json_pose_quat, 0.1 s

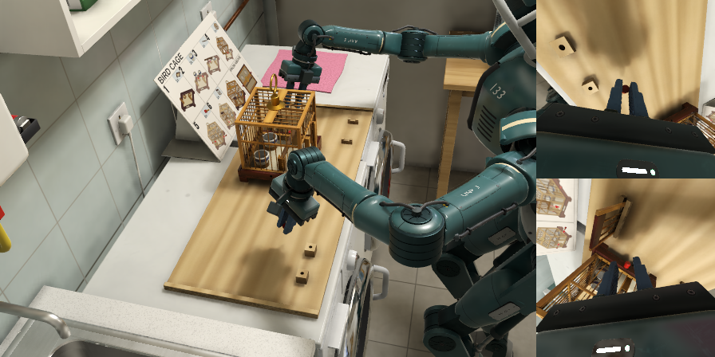R 644 -169 961, 23 30 -92, -70 -61 -38, 26. L 536 285 935, 30 -2 -96, 80 -54 26, 13. Base. Camera 220 1127 1852, 29 -70 -65, -95 -30 -9
{"right": {"position": [0.644, -0.169, 0.961], "rotation": [0.189, -0.896, 0.399, -0.046], "gripper": 0.026}, "left": {"position": [0.536, 0.285, 0.935], "rotation": [0.081, 0.868, 0.473, 0.126], "gripper": 0.013}, "base": [0.000, 0.000, 0.000]}

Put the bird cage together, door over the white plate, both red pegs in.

{"right": {"position": [0.646, -0.173, 0.970], "rotation": [0.162, -0.922, 0.339, -0.097]}, "left": {"position": [0.553, 0.263, 0.932], "rotation": [0.139, 0.851, 0.502, 0.073], "gripper": 0.008}}
